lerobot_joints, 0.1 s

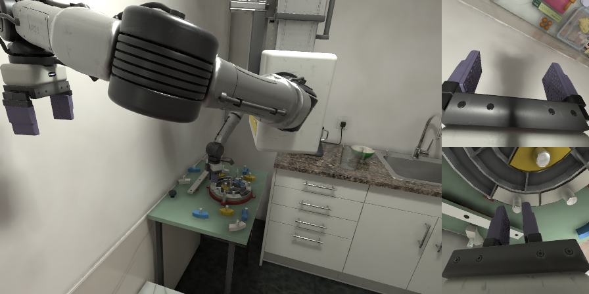R joints 10 71 -71 109 40 -48 26, 225 -410 906, 0 0 -100, -47 88 0, 22. L joints 114 57 -101 95 104 -98 38, 525 358 1427, 0 0 -100, 0 100 0, 94. Torso joints 604. Base. Camera 183 814 1572, 1 -93 -36, -100 -3 6
{"right_j1.pos": 10.2, "right_j2.pos": 71.0, "right_j3.pos": -70.9, "right_j4.pos": 108.8, "right_j5.pos": 39.5, "right_j6.pos": -47.5, "right_j7.pos": 26.1, "right_grip.pos": 23, "left_j1.pos": 113.8, "left_j2.pos": 57.0, "left_j3.pos": -101.2, "left_j4.pos": 95.2, "left_j5.pos": 103.6, "left_j6.pos": -97.6, "left_j7.pos": 37.9, "left_grip.pos": 100, "t1.pos": 604.1, "forward.pos": 0.0, "left.pos": 0.0, "turn_left.pos": 0.0}

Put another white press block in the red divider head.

{"right_j1.pos": 11.8, "right_j2.pos": 75.0, "right_j3.pos": -68.0, "right_j4.pos": 111.5, "right_j5.pos": 43.8, "right_j6.pos": -46.7, "right_j7.pos": 28.7, "right_grip.pos": 36, "left_j1.pos": 113.8, "left_j2.pos": 57.0, "left_j3.pos": -101.2, "left_j4.pos": 95.2, "left_j5.pos": 103.6, "left_j6.pos": -97.7, "left_j7.pos": 37.8, "left_grip.pos": 100, "t1.pos": 604.0, "forward.pos": 0.0, "left.pos": 0.0, "turn_left.pos": 0.0}
